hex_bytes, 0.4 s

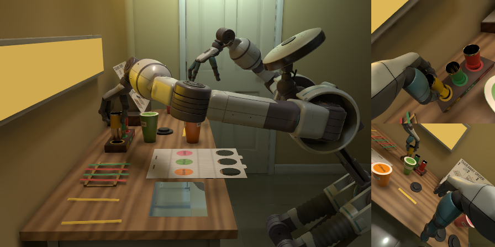R 102 248 1927, 0 100 0, -98 0 -17, 119, tips 21 -14 152, 30 130 154, 6 130 155. L -308 373 1528, 0 100 -2, 97 0 -26, 38, tips 21 -29 153, 34 -86 154, 9 -87 154. Base. Camera 1359, 0 25 97, 100 1 0

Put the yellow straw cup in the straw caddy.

80080080080080080000080080080080080080080080080080C7FC8808007E4801CE2800800800800800800800800800800800800
